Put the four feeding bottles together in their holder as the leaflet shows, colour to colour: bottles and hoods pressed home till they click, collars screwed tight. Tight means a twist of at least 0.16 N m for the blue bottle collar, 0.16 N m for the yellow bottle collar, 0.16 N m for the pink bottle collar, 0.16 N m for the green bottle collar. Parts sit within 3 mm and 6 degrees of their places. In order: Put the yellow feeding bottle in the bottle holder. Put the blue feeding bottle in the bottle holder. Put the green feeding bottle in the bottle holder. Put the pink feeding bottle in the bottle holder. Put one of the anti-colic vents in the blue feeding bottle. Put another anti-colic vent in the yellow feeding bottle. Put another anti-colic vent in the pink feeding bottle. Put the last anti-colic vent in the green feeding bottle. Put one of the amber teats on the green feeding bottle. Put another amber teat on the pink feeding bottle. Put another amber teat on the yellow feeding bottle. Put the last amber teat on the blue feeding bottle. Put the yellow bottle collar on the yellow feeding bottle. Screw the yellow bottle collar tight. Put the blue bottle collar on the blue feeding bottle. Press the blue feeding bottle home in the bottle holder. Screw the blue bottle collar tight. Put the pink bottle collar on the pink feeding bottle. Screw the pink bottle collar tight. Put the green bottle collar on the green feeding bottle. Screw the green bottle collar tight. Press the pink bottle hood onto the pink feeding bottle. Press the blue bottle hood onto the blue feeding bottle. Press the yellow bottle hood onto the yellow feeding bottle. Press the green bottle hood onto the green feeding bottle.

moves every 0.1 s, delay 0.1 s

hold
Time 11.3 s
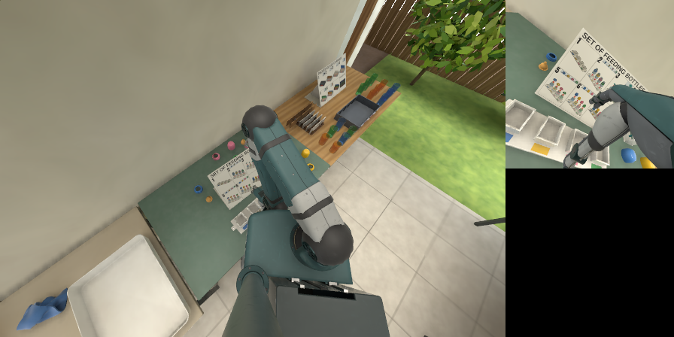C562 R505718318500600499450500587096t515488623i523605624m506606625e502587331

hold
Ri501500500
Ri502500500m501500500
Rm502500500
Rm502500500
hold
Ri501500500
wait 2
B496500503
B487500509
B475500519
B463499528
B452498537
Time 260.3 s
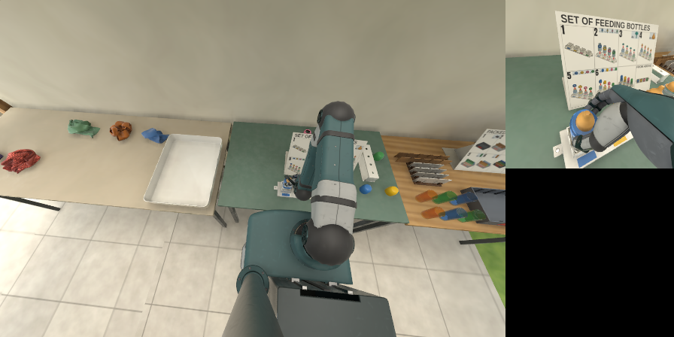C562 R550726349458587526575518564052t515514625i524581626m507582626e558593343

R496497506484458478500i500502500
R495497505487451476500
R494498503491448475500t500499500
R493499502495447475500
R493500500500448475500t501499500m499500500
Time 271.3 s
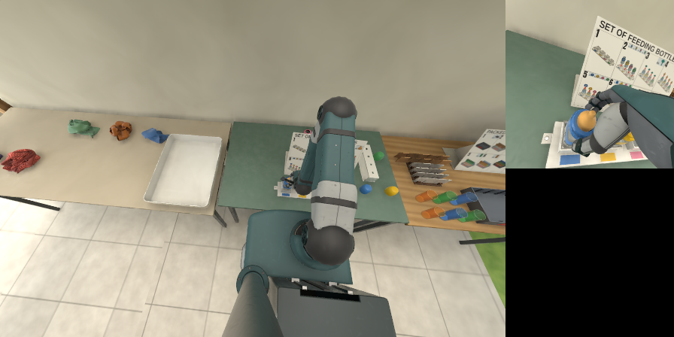C562 R550726349472596506553510584062t513508625i524585626m507586625e557589342

Ri499500500
R500497500
R498486500500499500500
R493476502500497500500
R479478505500493500500
R465489508500489500500
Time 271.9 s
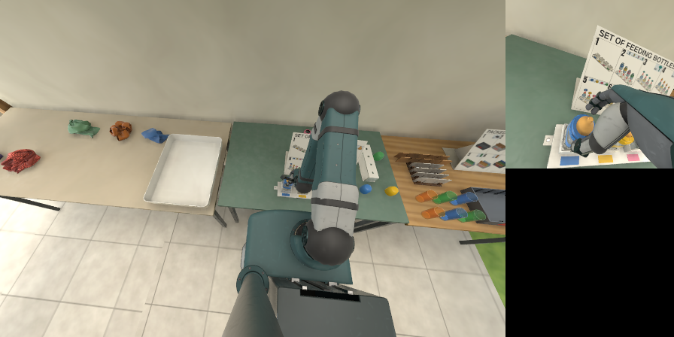C562 R548720350472596506551510585063t515508624i524585625m507586625e555583340

R452506508500485500500
R447518507500484500500
R455521503500486500500
R467516501500490500500
R482509500
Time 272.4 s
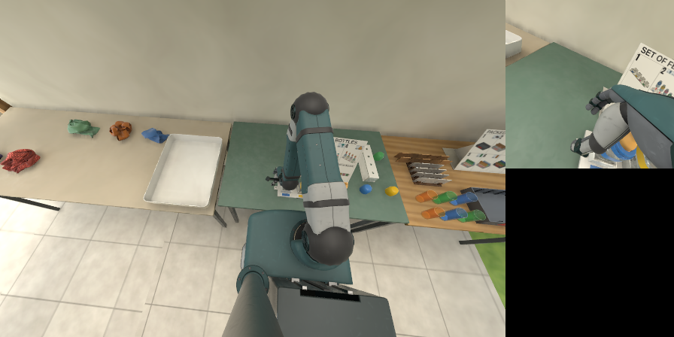C562 R526725352472596498528510595063t515508624i524585625m507586625e536585341

R493503500
hold
hold
R499500499500500500500
hold
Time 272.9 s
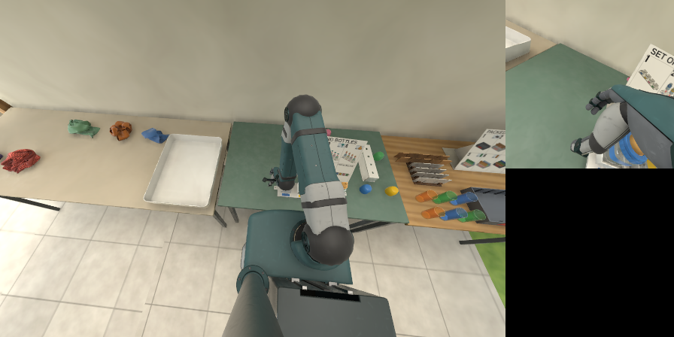C562 R523726353471596498526510596063t515508624i524585625m507586625e532587342

hold
R499500500
hold
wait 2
R500500499500500500500 B503500499
B513500499
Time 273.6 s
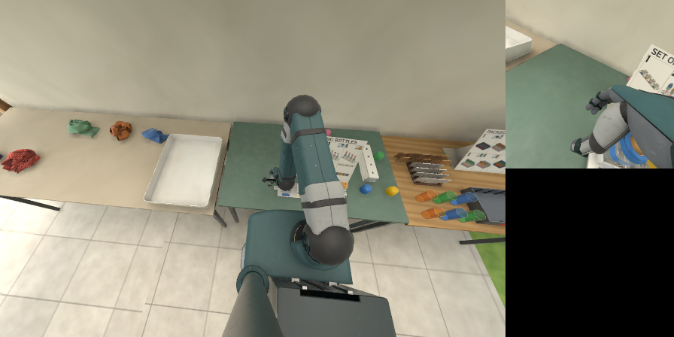C562 R523726352471596498525510596063t515508624i524585625m507586625e532587342

B528500500
R500501503 B542500501
B552500501
B559500500
B561500500
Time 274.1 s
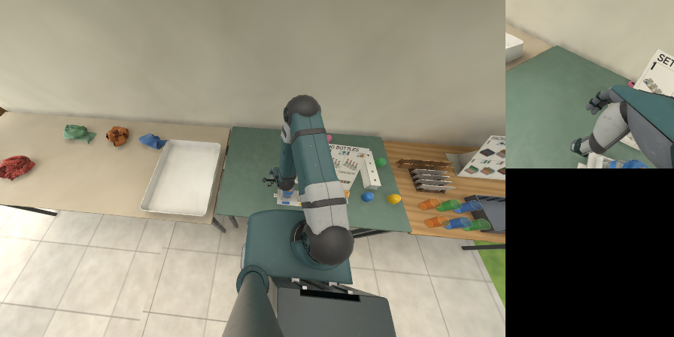C562 R523726352471596498525510596063t515508624i524585625m507586625e532587342

B559500501
B553500501
B545500500
B532500500
B517500500
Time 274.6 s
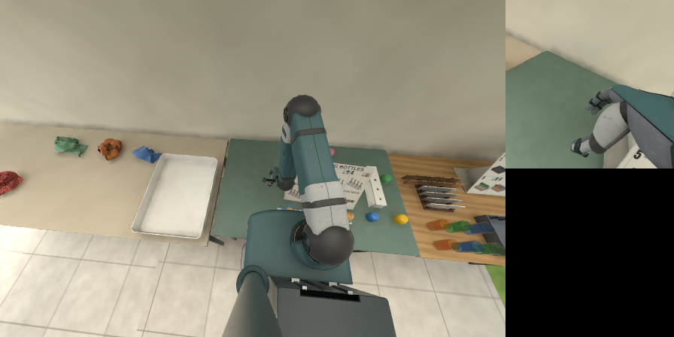C562 R523726352471596497525510596063t515508624i524585625m507586625e531587341

hold
hold
hold
hold
R500499501
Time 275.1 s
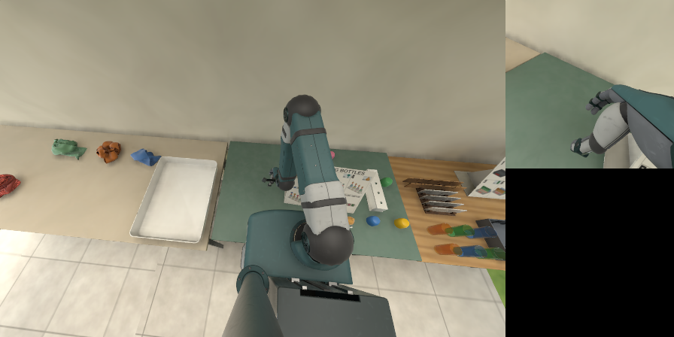C562 R523726353471596498525510596063t515508624i524585625m507586625e532587342

R501489501
R502477503
R506466512500500499500
R512461523500501498500t500501500
R521467537500501496500m499499500
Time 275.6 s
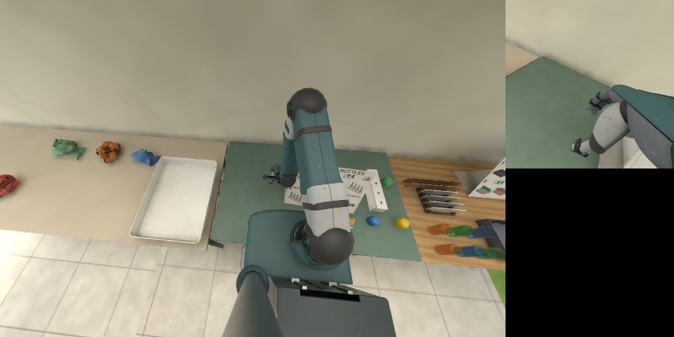C562 R524718355472596498526510596062t515508624i524585625m507586625e533578339

R530478548500501495500
R538491554500501494500
R544502554501501493500
R549510551501501493500
R552514547501502494500
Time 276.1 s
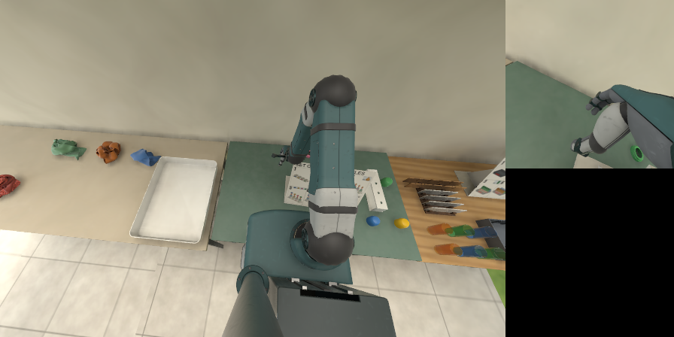C562 R540708379481598499528507596061t515509624i524585625m506585625e545569335

R555518543501502494500
R557522540501502494500
R558524536501502494500
R559526533501502494500
R560530528501502494500
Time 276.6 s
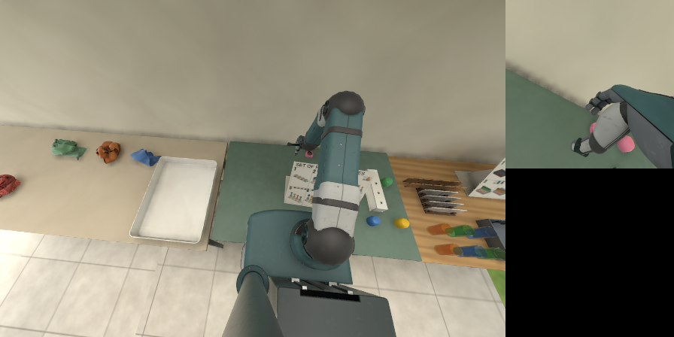C562 R568718402491600499532504595061t515509624i524585625m506585625e559584340

R557535524501502495500
R550542518501502496500
R540547513501502497500
R524542506501501498500
R510533501
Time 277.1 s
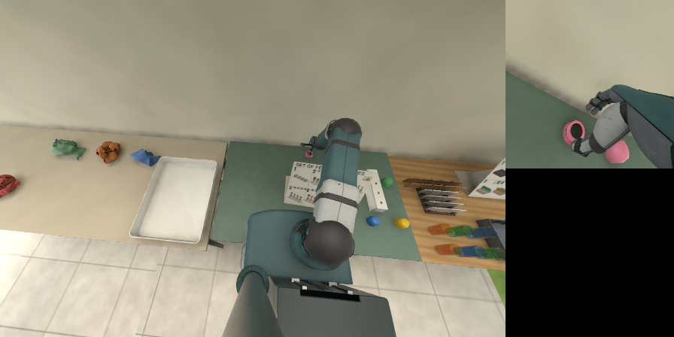C562 R594738414499600499535501594061t515509624i524585625m506585625e572611341

R502518499
R500507499
hold
hold
hold
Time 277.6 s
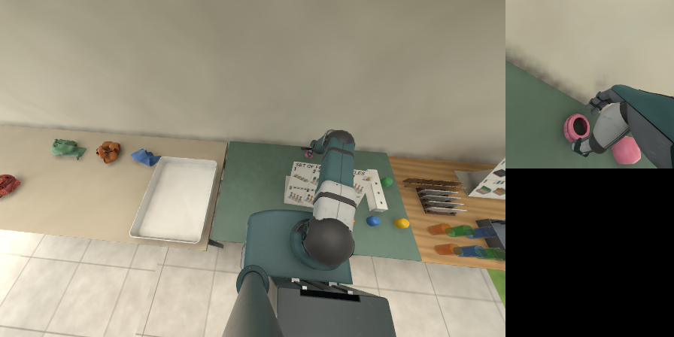C562 R597747415500600500536500593061t515509624i524585625m506585625e573621340

hold
R500500501
hold
R500500501
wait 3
R501508500
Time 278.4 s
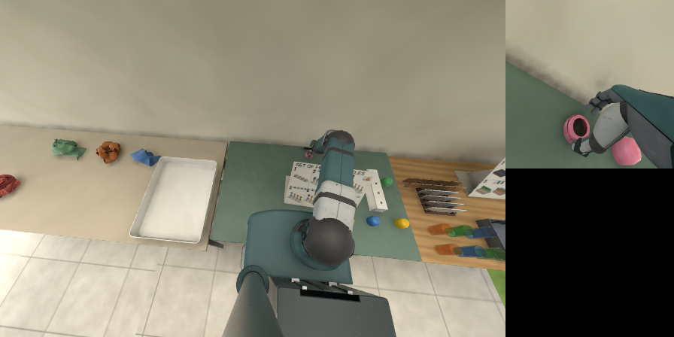C562 R597747415500600500536500593061t515509624i524585625m506585625e573622340

R501515500500500500500
R501518499
R501515500t500505500i500495500m500495500
R500509500
R500504500i500495500m500495500
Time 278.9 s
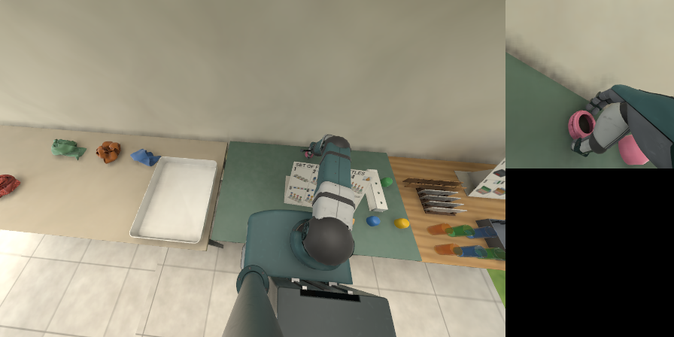C562 R598753415500600500536500593059t515510624i523584626m506584625e572629339

Rt500504500i500495500m500495500
Rt500499500i500495500m501500500
Rt500503500i500499500m500499500
Rt501506500
Rm500498500
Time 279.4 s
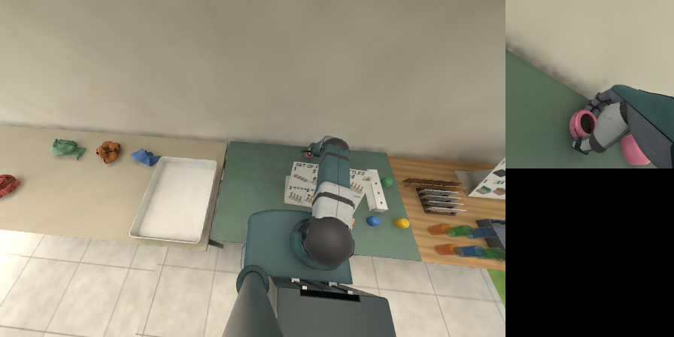C562 R598754415500600500536500593052t515512625i524579626m506580625e572631339

Rt501506499i500498499m500497499
Ri500497499
hold
Rt500505500i500497500m500497500
hold
R500497500
R500485500
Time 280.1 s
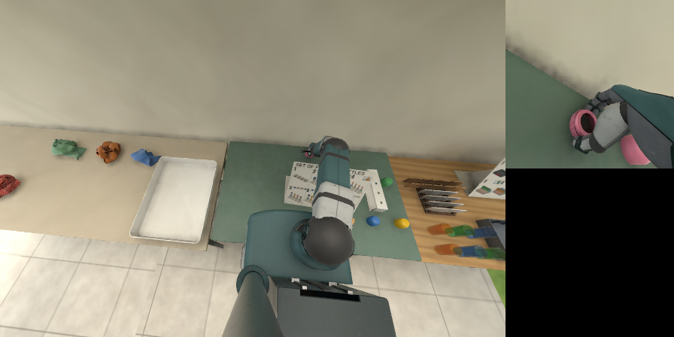C562 R598754415500600500536500593051t515513624i524579625m506579625e572631338

R500469499
R501452497
R502442493500501500500
R503437488
R504437483499502500500
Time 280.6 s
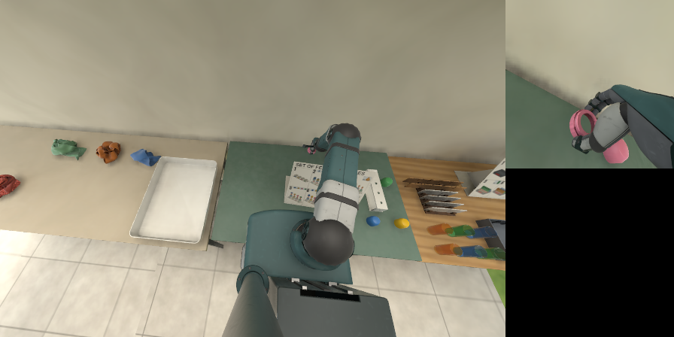C562 R598736414500600501536499593051t515513624i524579625m506579625e573610340

R504439477499502501500
R505441471499503501500
R507445463499504500500
R507450457499504500500
R506457451499505500500
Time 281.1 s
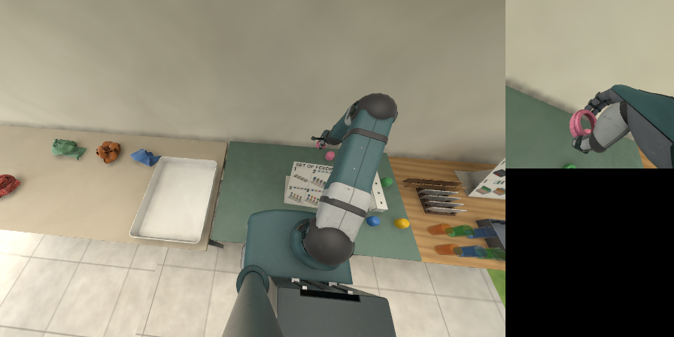C562 R600704401500600501541499591051t515513625i524579625m506579625e574576332

R504463446499506501500
R503469441499506501500
R502474439499506500500
R499480437499507500500
R496486435499507501500
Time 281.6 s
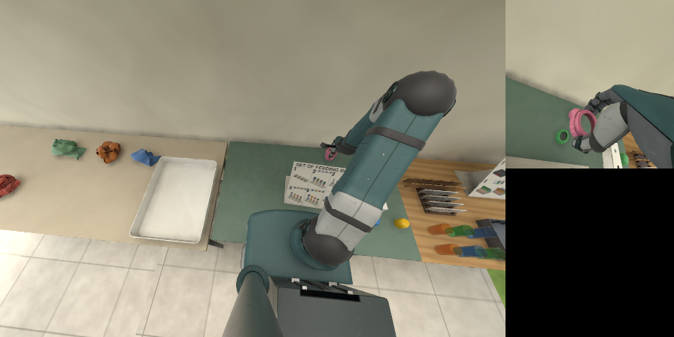C562 R602686372501600501550499587051t515513625i524579625m506579625e573553314

R493494435499507501500
R492503438499507500500
R492516447499506500500
R492528458499505501500
R494539472499504501500
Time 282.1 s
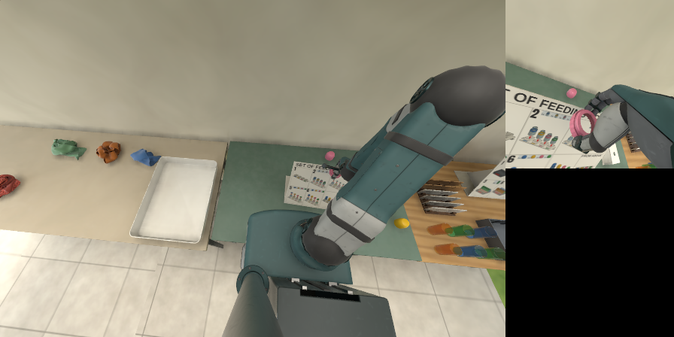C562 R598684341500600501560499580051t515513625i524579625m506579625e575545304

R497543483
R499535491499501500500
R500522496
R500511498
Rt499506499
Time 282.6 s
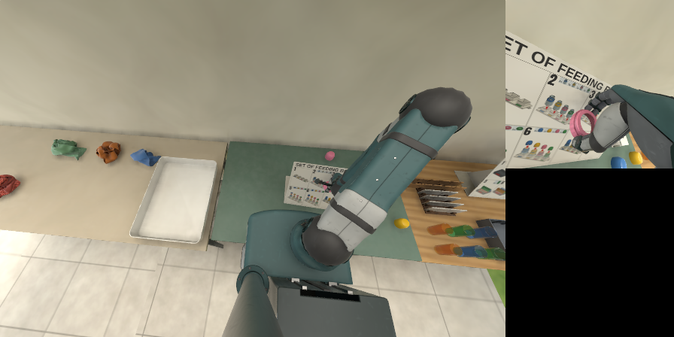C562 R596702332500600500563500577051t515513625i524579625m506579625e586562314

hold
hold
B496500500
B485500500
B469500500
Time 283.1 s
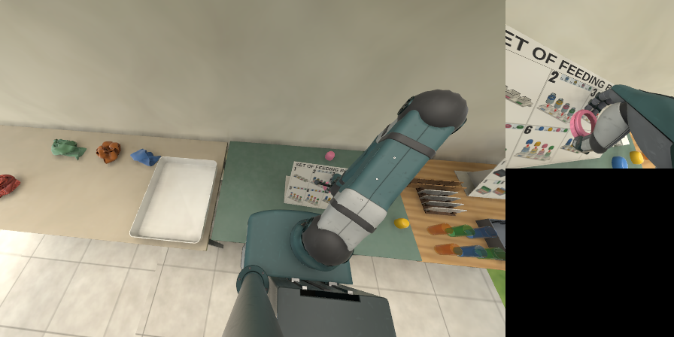C562 R596703332500600500563500577051t514513624i524579625m506579625e587563314

B455500500
B447500500
B445500500
B449500500
B459500500
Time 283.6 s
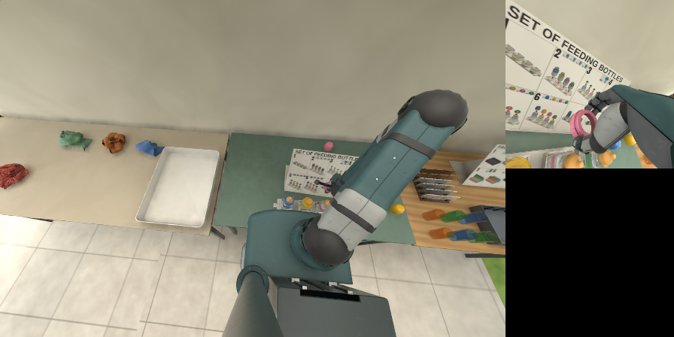C562 R596703332500600500563500577051t514513624i524579625m506579625e587563312

B473500500
B488500500
R500501503
Rt501506500i499497500
hold
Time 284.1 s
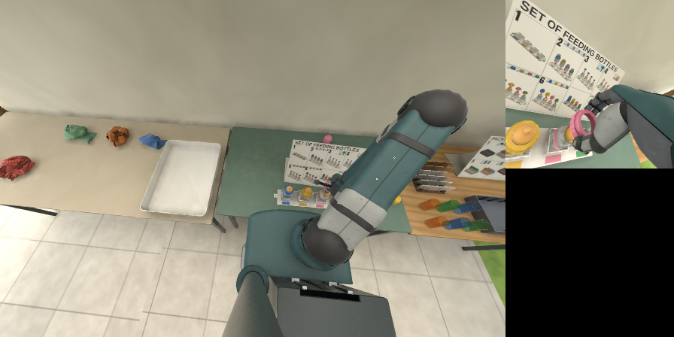C562 R596703332500600500563500577051t514513624i524579625m506579625e587563315

hold
R503508498500501500500
R508518500500502500500
R511526499500503500500
R512528498501503500500
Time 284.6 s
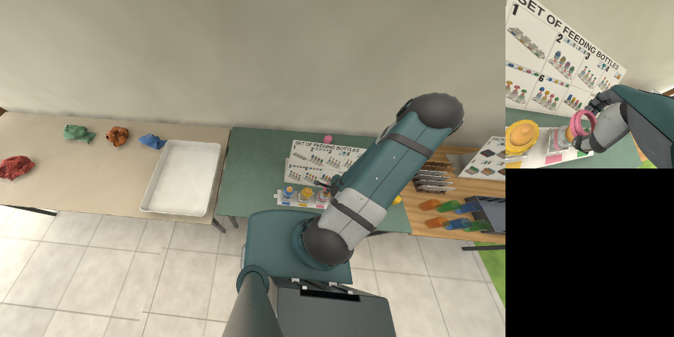C562 R597707332500600500564501577051t515513624i523579625m506579625e589567316

R508525497500502500500
R503519499500501500500
R500511499
hold
hold
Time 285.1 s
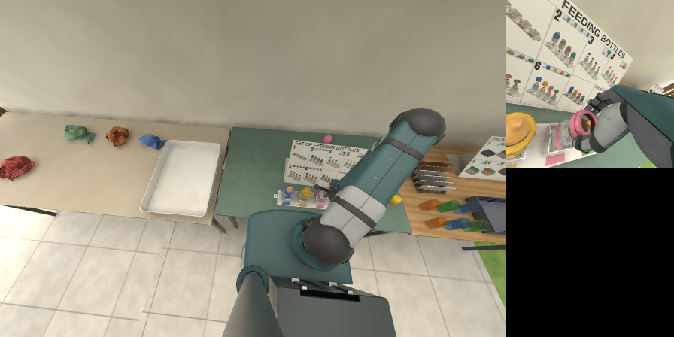C562 R600718331499600500567500574051t515513624i523579625m506579625e595579319

hold
hold
R501506501500499499500
R501511501500498498500
R500513500500498498500
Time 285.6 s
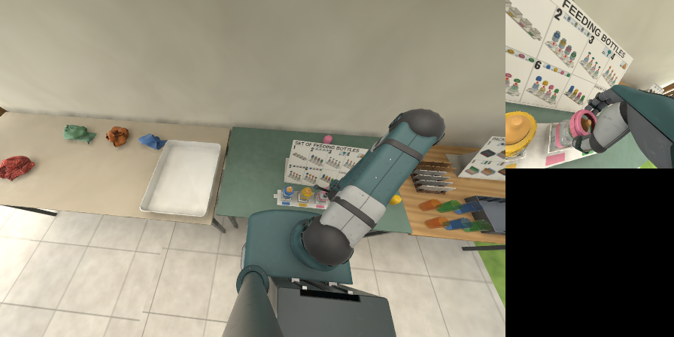C562 R601719331500600500567500575051t515513624i523579625m506579625e595580320

R500511500
R500509500
R500506500
hold
R500501500
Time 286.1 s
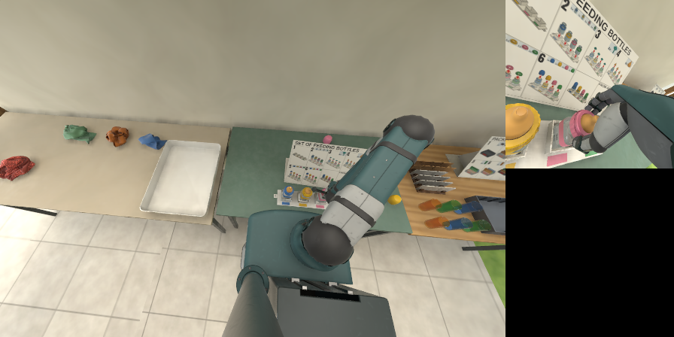C562 R601724331502600500565499576051t515513624i523579625m506579625e597586322

hold
hold
R501500499502511508500
R502500498506523515500t501505500i500498500
R502501496513535519500
R502501494518542520500t502504500
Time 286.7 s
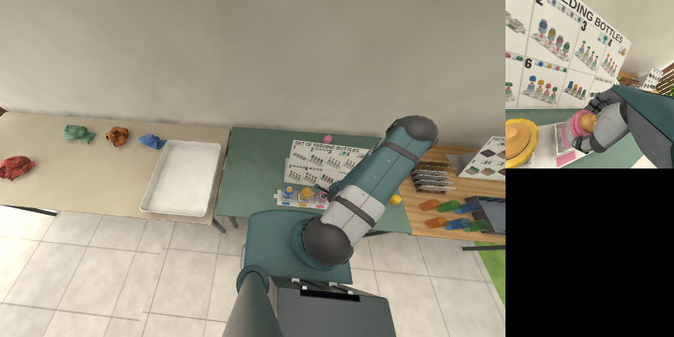C562 R601724331489599507580505560051t514513624i524579625m506579625e597585320

R501502493521542519500
R500502494520537515500t501503500i500498500m500498500
R499502496513522509500t500501500i500499500m500499500
R499502498505509503500t499499500i500501500m500501500
Rt500496500i500503500m500502500
